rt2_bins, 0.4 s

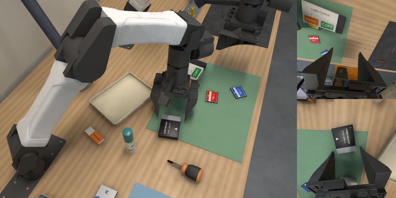R 337 -24 825, 5 -25 -97, -97 -23 1, 75. L 399 239 913, -4 0 -100, 0 100 0, 75. Camera 452 -402 1417, -27 54 -80, 92 40 -3

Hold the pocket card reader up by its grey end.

0 128 128 123 128 128 127 0 128 128 128 128 128 128 0
